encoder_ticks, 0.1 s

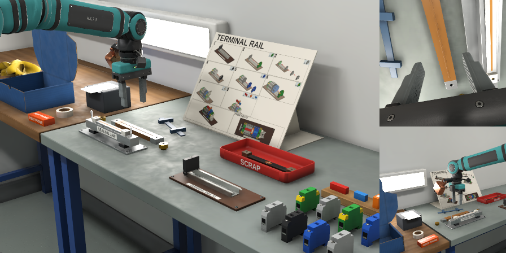R joints 16 4 101 0 75 -73, 664 -171 106, 0 0 -100, -84 55 0, 56. Camera -1008 -910 635, 90 30 -32, 31 -95 -3
2229,2088,3203,2050,2898,1222,56

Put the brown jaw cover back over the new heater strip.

2230,2090,3200,2050,2900,1221,56
